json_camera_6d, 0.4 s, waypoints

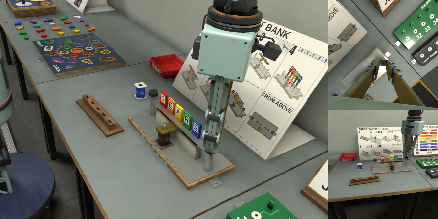R 102 57 663, -6 84 54, -34 49 -80, 24. Base. Camera 506, 6 -84 -54
{"arm": {"position": [0.102, 0.057, 0.663], "rotation": [0.939, 0.230, -0.255, -0.338, 0.492, -0.802], "gripper": 0.024}, "base": [0.000, 0.000, 0.000]}

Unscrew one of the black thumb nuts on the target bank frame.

{"arm": {"position": [0.102, 0.057, 0.663], "rotation": [0.992, -0.010, 0.123, 0.109, 0.541, -0.834], "gripper": 0.000}, "base": [0.000, 0.000, 0.000]}
